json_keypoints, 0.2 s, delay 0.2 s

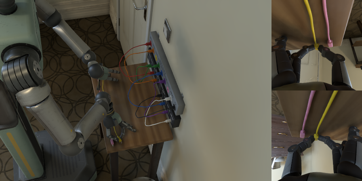R 405 -209 23, 22 -52 -82, 92 39 0, 6, tips 0 -14 144, 23 90 139, 0 10 145, -23 85 143. L 403 213 24, 23 52 -82, -92 40 0, 6, tips 0 12 144, 23 -85 141, 0 -12 145, -23 -88 141. Base. Camera 241 -971 1551, 17 55 -82, 97 -24 4
{"right": {"points": [377.9, -146.2, 121.9, 392.8, -213.8, 23.0, 416.7, -203.7, 23.1], "thumb": [0.0, -14.0, 143.8], "index": [23.0, 90.0, 139.2], "middle": [0.0, 9.6, 144.8], "ring": [-23.0, 84.7, 142.7]}, "left": {"points": [375.3, 149.8, 123.1, 390.9, 217.7, 24.4, 414.7, 207.4, 24.5], "thumb": [0.0, 12.0, 143.6], "index": [23.0, -84.9, 141.3], "middle": [0.0, -11.6, 145.2], "ring": [-23.0, -87.8, 140.9]}, "base": [0.0, 0.0, 0.000]}

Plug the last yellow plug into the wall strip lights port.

{"right": {"points": [360.6, -150.2, 189.5, 388.2, -210.8, 89.2, 405.4, -200.7, 89.8], "thumb": [0.0, 4.5, 135.3], "index": [23.0, 82.1, 143.4], "middle": [0.0, -16.8, 130.9], "ring": [-23.0, 86.1, 142.1]}, "left": {"points": [358.8, 152.7, 189.6, 386.4, 213.2, 89.2, 403.6, 203.0, 89.8], "thumb": [0.0, -17.4, 125.0], "index": [23.0, -77.8, 145.0], "middle": [0.0, 32.5, 112.5], "ring": [-23.0, -88.2, 140.5]}}
